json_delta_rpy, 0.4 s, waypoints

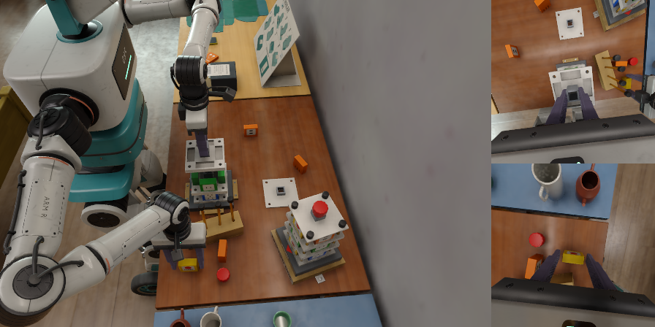R 249 -379 47, -1 -12 -99, -100 5 0, 65. L 317 -120 239, 0 0 -100, -1 -100 0, 27. Base. Camera 391 -721 931, 5 61 -79, 100 -9 -1

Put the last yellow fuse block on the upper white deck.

{"right": {"position": {"x": 0.1, "y": 0.3, "z": -7.6}, "rotation": {"roll": 0.0, "pitch": -0.5, "yaw": 0.0}, "grip": 0.36}, "left": {"position": {"x": 0.4, "y": 0.2, "z": -23.4}, "rotation": {"roll": 0.0, "pitch": -0.1, "yaw": 0.0}, "grip": 0.15}}
